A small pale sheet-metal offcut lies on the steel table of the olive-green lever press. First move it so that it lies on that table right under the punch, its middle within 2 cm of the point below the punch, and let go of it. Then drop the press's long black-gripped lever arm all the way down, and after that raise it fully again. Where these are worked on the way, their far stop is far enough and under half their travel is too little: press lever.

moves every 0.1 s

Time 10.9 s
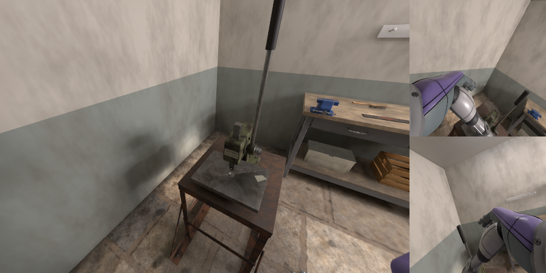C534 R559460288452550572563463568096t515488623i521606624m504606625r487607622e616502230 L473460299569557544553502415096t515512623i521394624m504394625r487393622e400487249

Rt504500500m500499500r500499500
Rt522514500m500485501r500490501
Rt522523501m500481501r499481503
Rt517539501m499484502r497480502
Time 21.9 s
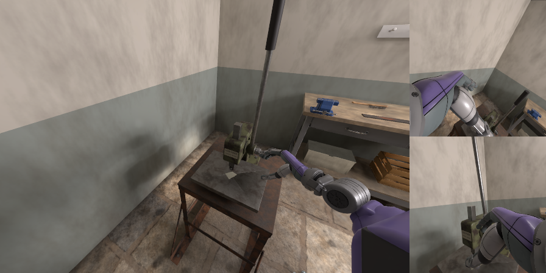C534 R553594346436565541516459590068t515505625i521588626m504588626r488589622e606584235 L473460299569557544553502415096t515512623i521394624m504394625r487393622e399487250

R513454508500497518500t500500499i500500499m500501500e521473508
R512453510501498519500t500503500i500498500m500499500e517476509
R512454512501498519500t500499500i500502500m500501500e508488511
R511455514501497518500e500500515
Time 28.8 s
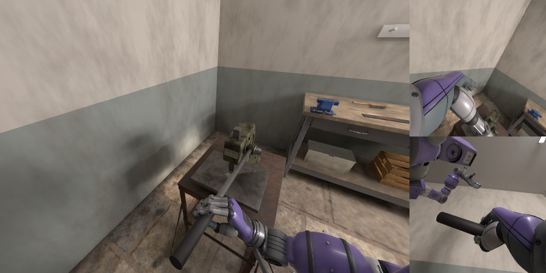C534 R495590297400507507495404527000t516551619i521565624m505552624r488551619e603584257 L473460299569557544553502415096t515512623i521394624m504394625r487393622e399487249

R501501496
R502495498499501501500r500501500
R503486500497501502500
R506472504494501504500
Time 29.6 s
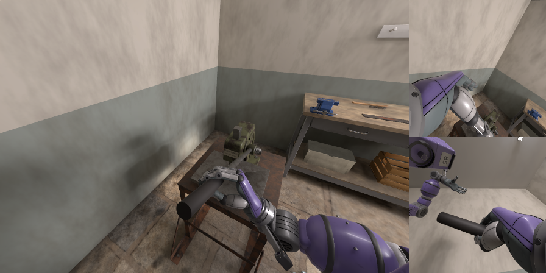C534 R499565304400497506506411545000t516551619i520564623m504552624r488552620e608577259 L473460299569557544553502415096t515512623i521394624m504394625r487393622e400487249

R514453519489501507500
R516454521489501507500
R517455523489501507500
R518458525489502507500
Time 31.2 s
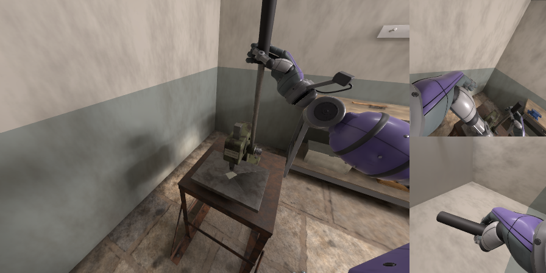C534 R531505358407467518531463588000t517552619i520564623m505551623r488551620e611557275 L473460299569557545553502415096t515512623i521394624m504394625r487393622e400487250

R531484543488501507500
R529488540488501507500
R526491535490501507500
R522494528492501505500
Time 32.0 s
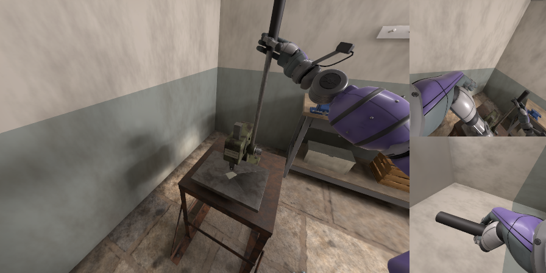C534 R544498381412462526534485593000t517551619i520562623m504549622r488551619e607552286 L473460299570556545553502415096t515512623i521394624m504394625r487393622e400487250

R510500507t503528482r500500501
hold
Rt504529481m501494497r500501500
Rt503522487i500485495m501495497
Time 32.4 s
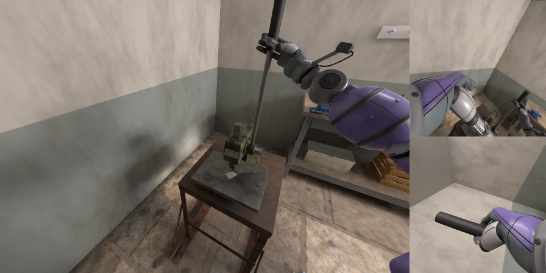C534 R544498381412461527534486593000t517550620i520562623m504549622r488551620e608551285 L473460299570556545553502415096t515512623i521394624m504394625r487393622e400487250

Rt501508496i500495499m500498499r500501500
R510499505t499500500i500501500m500501500
Rt499500500i499502500m499502500r500501500
R508499503t499501499i500503500m500503500r500502500
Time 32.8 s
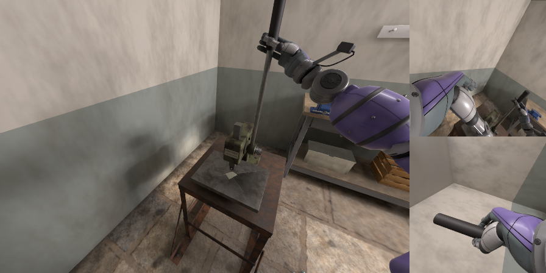C534 R544498381412461527535486593000t517543622i520563623m504550622r488553620e608551285 L473460299569557544553502415096t515512623i521394624m504394625r487393622e400487250

R506499501t500503498i500503500m500503500r500503500
R505499500t500497499i500506501m500508501r500508501
R504498500t499484501i500513502m500516502r500516501
R503498499501500501500t499473502i500519502m500522503r500521501
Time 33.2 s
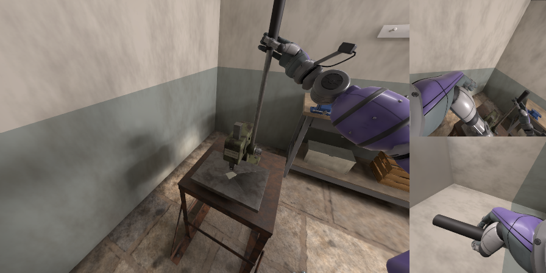C534 R545498381412461528535486593011t516538622i521570624m504558623r488561621e608551284 L473460299569557544553502415096t515512623i521394624m504394625r487393622e400487249

Rt499469501i500521501m500523502r500521501
R500500498t499476501i500521500m500520501r500515501
Rt500481500i500516500m500520500r500518500
R500500498500500499500t500485501i500516499m500519500r500518500
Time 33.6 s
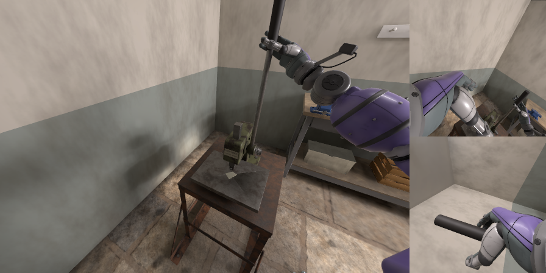C534 R545498380412460527535486592075t515503624i521598626m504588625r488588622e608552284 L473460299569557544553502415096t515512623i521394624m504394625r487393622e400487249

hold
R500500499501500500500i500504499
R501501498i500499501
R504503498i500497501
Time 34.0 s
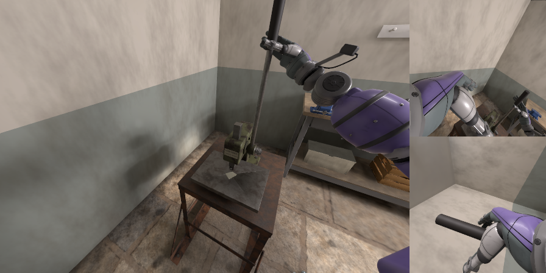C534 R545499379412461527535485592091t515495625i521605624m504598625r488598622e608553283 L473460299569557544553502415096t515512623i521394624m504394625r487393622e400487249

R510504496i500496501
R515507495i500496501
R523510493i500497500
R529514491
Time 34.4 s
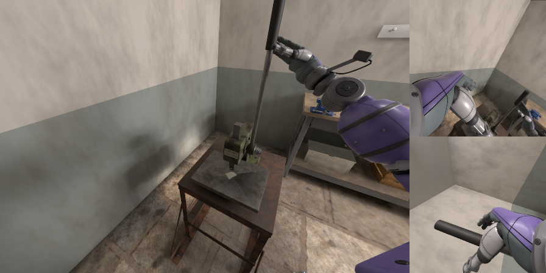C534 R552501377412461527535485592088t515495625i521600626m504598625r488598622e607560280 L473460299569557544553502415096t515512623i521394624m504394625r487393622e400487249

R533517487
R534517482
R530517475e501522474
R524516472e502519472
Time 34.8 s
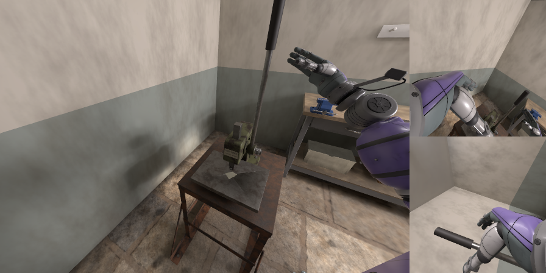C534 R568510367412461527536485592088t515495625i521599625m504598625r488598622e606572270 L473460299569557544553502415096t515512623i521394624m504394625r487393622e399487250

R516511477
R509508484
R503504492
hold
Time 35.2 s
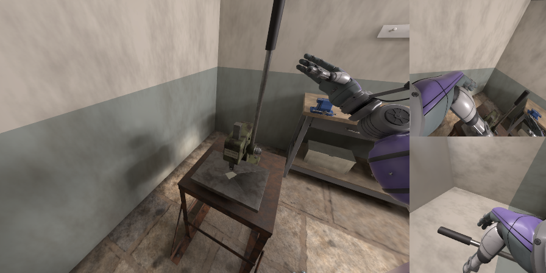C534 R571513361412461527535485592088t515495625i521599625m504598625r488598622e606577263 L473460299569557544553502415096t515512623i521394624m504394625r487393622e399487250

R500500500
hold
hold
hold
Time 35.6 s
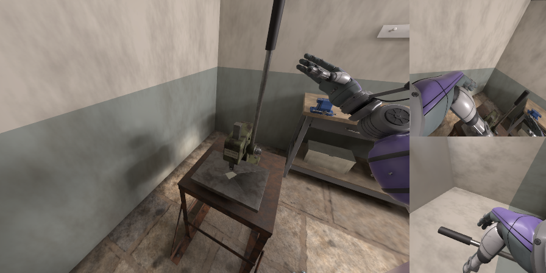C534 R571513361412461527535484592088t515495625i521599625m504598625r488598622e606577263 L473460299569557544553502415096t515512623i521394624m504394625r487393622e399487250

hold
hold
hold
hold
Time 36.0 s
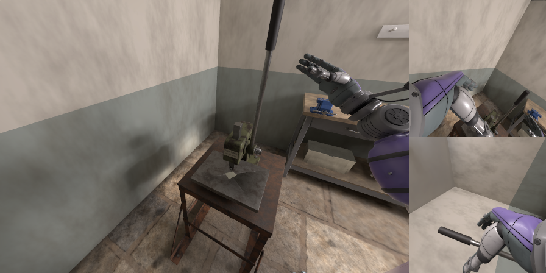C534 R571513361412461527535484592088t515495625i521599625m504598625r488598622e606577263 L473460299569557544553502415096t515512623i521394624m504394625r487393622e399487250

done
